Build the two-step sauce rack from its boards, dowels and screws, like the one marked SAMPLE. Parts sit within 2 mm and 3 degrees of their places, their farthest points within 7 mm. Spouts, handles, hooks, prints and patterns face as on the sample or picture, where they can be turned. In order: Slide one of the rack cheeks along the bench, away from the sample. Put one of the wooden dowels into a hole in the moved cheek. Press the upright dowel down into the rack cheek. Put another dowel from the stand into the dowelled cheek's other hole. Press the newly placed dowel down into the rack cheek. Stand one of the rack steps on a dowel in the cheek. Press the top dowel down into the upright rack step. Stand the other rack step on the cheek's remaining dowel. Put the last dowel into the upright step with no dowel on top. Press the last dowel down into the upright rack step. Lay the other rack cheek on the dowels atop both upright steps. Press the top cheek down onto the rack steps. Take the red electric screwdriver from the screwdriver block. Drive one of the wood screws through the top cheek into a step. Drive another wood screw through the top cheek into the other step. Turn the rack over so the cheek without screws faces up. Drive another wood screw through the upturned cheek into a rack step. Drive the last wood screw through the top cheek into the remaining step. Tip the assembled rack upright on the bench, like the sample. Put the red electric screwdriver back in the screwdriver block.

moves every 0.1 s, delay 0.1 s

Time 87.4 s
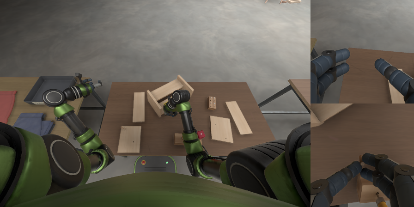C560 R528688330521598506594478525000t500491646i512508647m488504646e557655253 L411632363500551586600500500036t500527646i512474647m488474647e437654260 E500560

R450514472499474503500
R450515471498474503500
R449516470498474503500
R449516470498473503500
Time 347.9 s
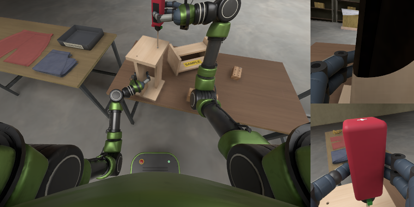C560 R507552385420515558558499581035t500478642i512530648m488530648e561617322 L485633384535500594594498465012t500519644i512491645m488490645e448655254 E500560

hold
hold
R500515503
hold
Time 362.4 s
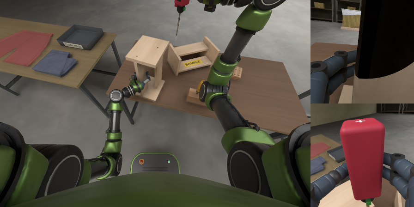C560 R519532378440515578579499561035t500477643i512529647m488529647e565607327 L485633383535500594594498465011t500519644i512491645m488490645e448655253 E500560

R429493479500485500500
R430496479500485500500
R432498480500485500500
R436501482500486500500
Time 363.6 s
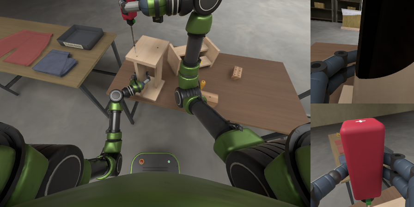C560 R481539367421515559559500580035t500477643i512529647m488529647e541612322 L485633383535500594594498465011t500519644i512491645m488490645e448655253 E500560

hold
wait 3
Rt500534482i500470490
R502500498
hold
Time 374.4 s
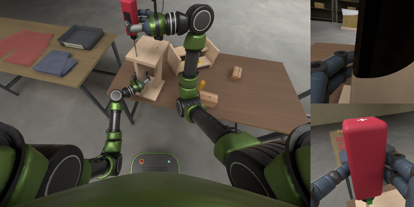C560 R481552368419515557557499582035t500478642i512530648m488530648e544622316 L485633383535500594594498465011t500519644i512491645m488490645e448655254 E500560

R504481495500502500500
R507469490501502500500
R513456483
R518450477t500532484i500469488
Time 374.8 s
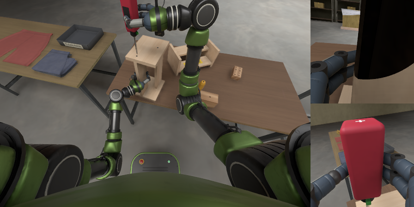C560 R483545365420515558559498581035t500477643i512529647m488529647e544617319 L486633383535500594594498465011t500519644i512491645m488490645e448655253 E500560

R522446473
R525444470
R526443469
R526444469
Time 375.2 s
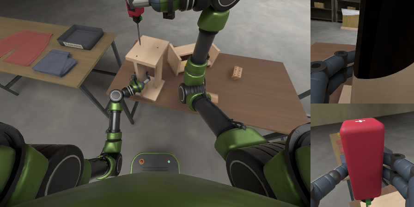C560 R491526356420515558559498581035t500477643i512529647m488529647e547604328 L485633383535500594594498465011t500519644i512491645m488490645e448655253 E500560

R525447470
R522453473
R517463479
R512474485
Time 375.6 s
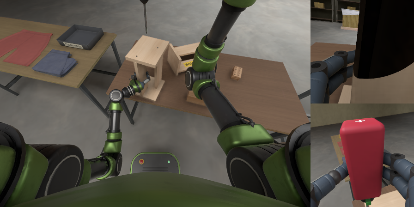C560 R498512348420515558559498581035t500477643i512529647m488529647e552589334 L485633383535500594594498465011t500519644i512491645m488490645e448655253 E500560

R507485491
hold
hold
hold
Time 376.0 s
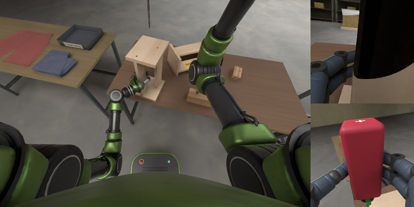C560 R499509347420515558559498581035t500477643i512529647m488529647e554586336 L485633383535500594594498465011t500519644i512491645m488490645e448655253 E500560

hold
L500497499
L500493499
L500486499
L500478499
L500470499
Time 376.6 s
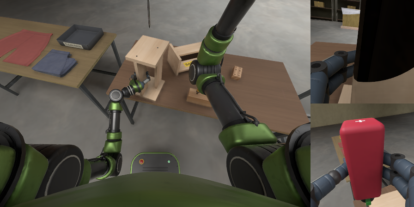C560 R499509347420515558559498581035t500477643i512529647m488529647e554585335 L486631382535501594594498465012t500519644i512491645m488490646e448655253 E500560

L500468498
L500472498
L500478498i500523487m500531483
L500485498
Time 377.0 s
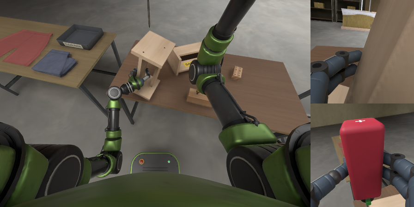C560 R499509346420515558559498581035t500477643i512529647m488529647e554585335 L485623382535501594594500465012t500519644i512492645m488488646e448655256 E500560

hold
hold
hold
Rt500533483m500468488
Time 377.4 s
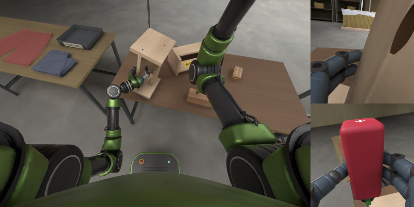C560 R499509347420515558559498581035t500477643i512529647m488529647e554585335 L485622382535501594594500465012t500519644i512492645m488487646e448655256 E500560

hold
hold
hold
L500496498
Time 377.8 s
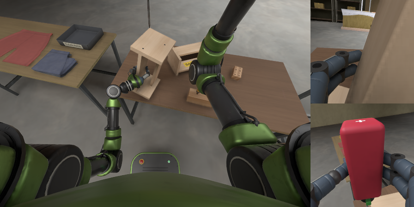C560 R499509347420515558559498581035t500477643i512529647m488529647e554585335 L485622382535501594594500465012t500519644i512492645m488488646e448655256 E500560

hold
hold
hold
hold
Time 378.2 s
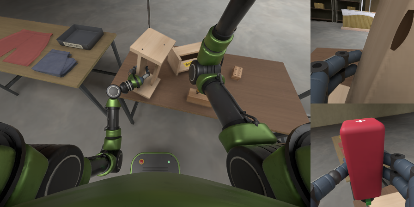C560 R499509347420515558559498581035t500477643i512529647m488529647e554585335 L485622382535501594594500465012t500519644i512492645m488488646e448655256 E500560

L500493498501500500500
L500489498502500502500
L500481499504500507500
L500475499505500511500
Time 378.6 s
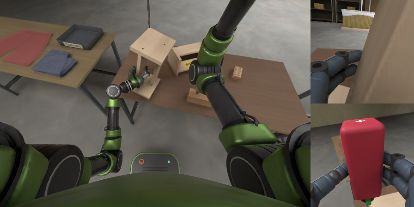C560 R499509347420515558559498581035t500477643i512529647m488529647e554585335 L485620382535500594594502465012t500519644i512492645m488488646e448655257 E500560

L500470500507500516500
L500468500509500519500
L500471500510500522500
L500476500510500522500
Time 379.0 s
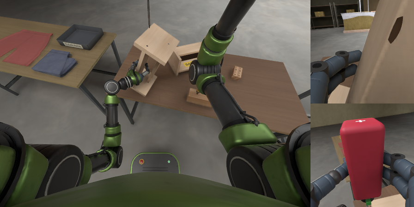C560 R499509347420515558559498581035t500477643i512529647m488529647e554585335 L485612383535500593590526466012t500519644i512492645m488488646e448653263 E500560

L500482500510500523500
L500487500510500523500
L500492500510500523500
L500496500510500522500
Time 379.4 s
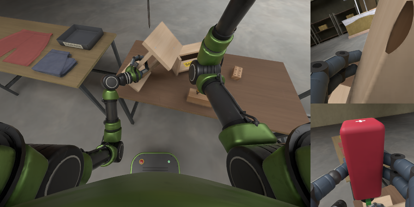C560 R499509346420515558559498581035t500477643i512529647m488529647e554585335 L485608383536499593580552470012t500519644i512492645m488488646e449652268 E500560

L500499500510500523500
L500502500510500523500
L500505500511500523500i500522488
L501508500511500523500
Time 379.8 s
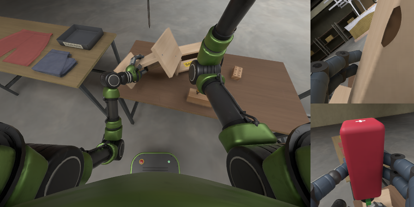C560 R499509346420515558559498581035t500477643i512529647m488529647e554585335 L485609384536498593563574477012t500520644i512493645m488489646e450652269 E500560

L501511500510500523500
L501514500510499523500
L500519500510499523500
L500523500510500523500
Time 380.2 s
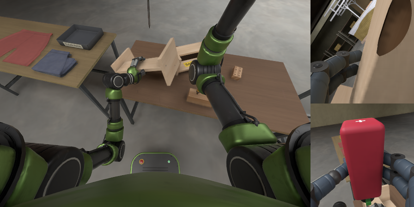C560 R499509346420515558559498581035t500477643i512529647m488529647e554585335 L485614384537498593545588485012t500520644i512493645m488490645e451653266 E500560

L500528500510500523500
L501533500510500523500
L501537499510500522500
L501536499509500520500
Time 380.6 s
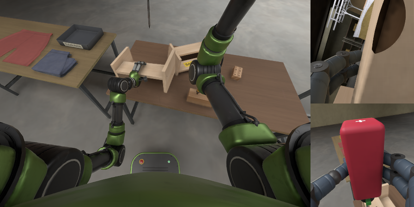C560 R499509346420515558559498581035t500477643i512529647m488529647e554585335 L486625385537497593518598496012t500521644i512493645m488491645e451654260 E500560

L501529499507500515500
L500519498505500511500
Rt500534482i500470489m500469489 L500509499i500520488m500526484
L500502498
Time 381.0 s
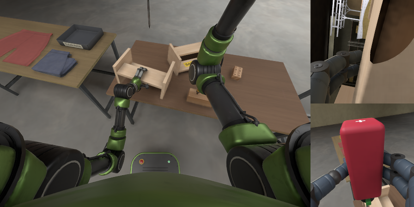C560 R499509346420515558559498581035t500477643i512529647m488529647e554585335 L486634385538497592504600501012t500521644i512493645m488491645e450655256 E500560

hold
L500497498501500501500
hold
hold
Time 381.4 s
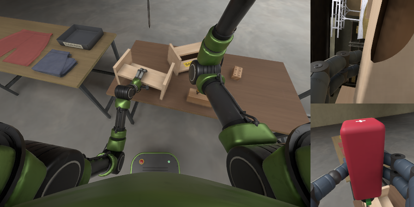C560 R499509346420515558559498581035t500477643i512529647m488529647e554585335 L486635385538498592502600502012t500521644i512493645m488491645e450655256 E500560

hold
L501496499502500501500
hold
L502497498
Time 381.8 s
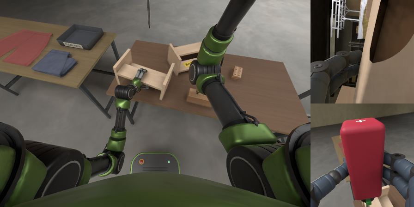C560 R499509347420515558559498581035t500477643i512529647m488529647e554585335 L486635385538497592502600502012t500521644i512493645m488491645e450655256 E500560

L503500497
L505504496
L508508495
L509512494
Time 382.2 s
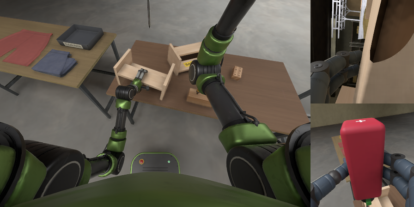C560 R499509346420515558559498581035t500477643i512529647m488529647e554585335 L487636385538497592501600503012t500521644i512493645m488491645e450655254 E500560

L509513494
L506513495
L503512497
L499511499
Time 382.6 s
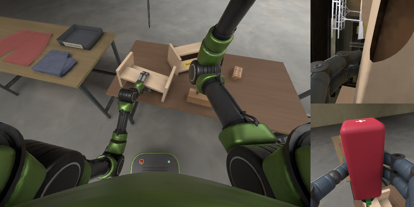C560 R499509347420515558559498581035t500477643i512529647m488529647e554585335 L489642384538497592501600503012t500521644i512493645m488491645e450655252 E500560

L496510501
L494509502
L494508502t500465482m500525486
L496505501
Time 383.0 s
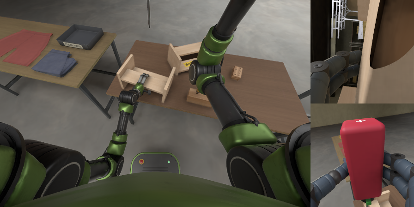C560 R499509347420515558559498581035t500477643i512529647m488529647e554585335 L488646384538497592502600503012t500521644i512493645m488492645e450655251 E500560

L497502500
hold
hold
L499501499
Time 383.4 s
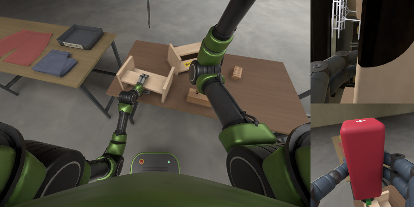C560 R499509347420515558559498581035t500477643i512529647m488529647e553586335 L487646385538496592502600503012t500520644i512492645m488492645e449655251 E500560

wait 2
L499502499t500475489i500516492m500518491
Lt500493498i500505498m500506498
L499502499499500501500t500501500i500499500m500499500
Lt500503500i500499500m500499500
Lt500504500i500498499m500498499
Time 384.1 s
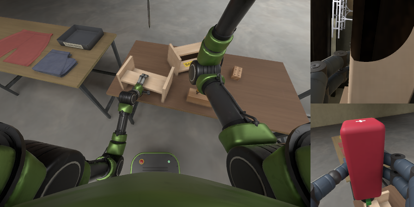C560 R499509347420515558559498581035t500477643i512529647m488529647e554586336 L487647385538497592501600503017t500522644i512488646m488488646e449655252 E500560

Lt500505500i500496499m500496499
L500501499500500500500t500505501i500488500m500488500
Lt500502501i500487501m500487501
Lt500499501i500491501m500491501
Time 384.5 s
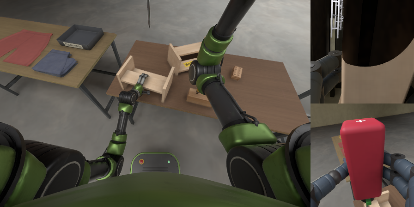C560 R499509347420515558559498581035t500477643i512529647m488529647e554586335 L487647385538497592501600503031t500527645i512479646m488479646e449655252 E500560

Li500497501m500497501
Rt500534481i500470490 L500498498
L499499495
L497499490
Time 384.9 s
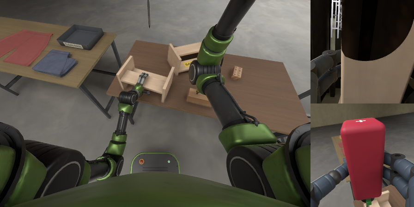C560 R499509347420515558559498581035t500477642i512529647m488529648e554586335 L487647385538497592501600503033t500525646i512475647m488476647e449655251 E500560

L493500481
L489500473
L486500464
L484500458
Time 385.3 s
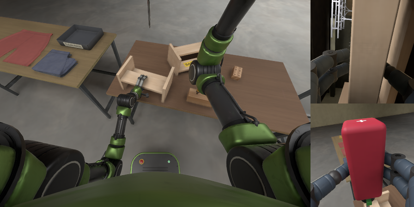C560 R499509347420515558559498581035t500478642i512529647m488529648e554586335 L483648376538497592501600503032t500525646i512476647m488476647e448655244 E500560

L483500455
L482499453
L481495451
L480490450
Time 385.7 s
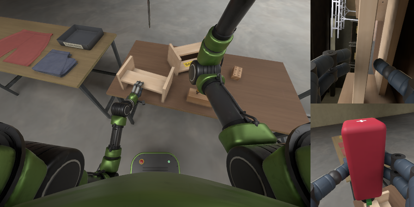C560 R499509347420515558559498581035t500478642i512529647m488529648e554586336 L478647362538497592501600502032t500525646i512476647m488476647e446654229 E500560

L480485452
L482482456
L487483465
L491487475
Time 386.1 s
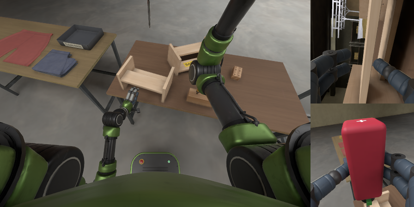C560 R499509347420515558559498581035t500478642i512529647m488529648e554586336 L472642349538497592501600502032t500525646i512476647m488476647e447651215 E500560

L495492485
hold
L499498497
hold
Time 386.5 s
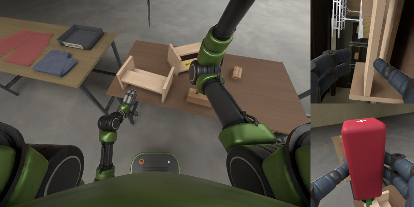C560 R499509347420515558559498581035t500478642i512529647m488529648e554586336 L471641347538497592501600503032t500525646i512476647m488476647e447649212 E500560

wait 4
L500500500
hold
hold
hold
B499500498
B496501488
B491502471
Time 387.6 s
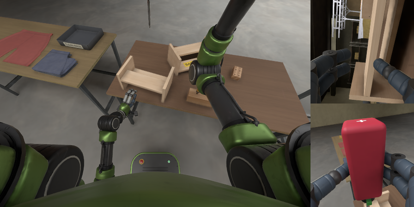C560 R499509347420515558559498581035t500478642i512529647m488529648e554586335 L471641347538497592501600503032t500525646i512476647m488476647e447650212 E500560

B485504454
B481505444
B480505441
B483504447
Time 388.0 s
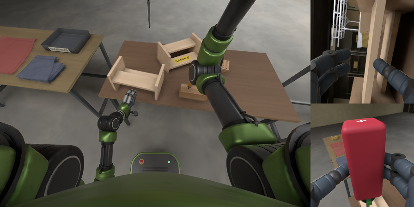C560 R499509347420515558559498581035t500478642i512529647m488529648e556585333 L471641347538497592501600503032t500525646i512476647m488476647e446649212 E500560

B487503459
B493502478
hold
hold
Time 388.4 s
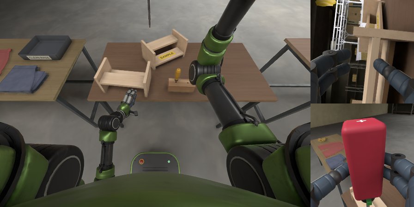C560 R499509347420515558559498581035t500478642i512529647m488529648e554586336 L471641348538497592501600503032t500525646i512476647m488476647e447650213 E500560

hold
hold
hold
hold
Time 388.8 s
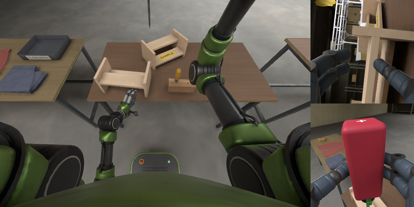C560 R499509347420515558559498581035t500478642i512529647m488529648e554586335 L471641347538497592501600503032t500525646i512476647m488476647e447650212 E500560

hold
hold
R503503500500502500500 Lt500501500i500499500m500499500
R507509501500504500500
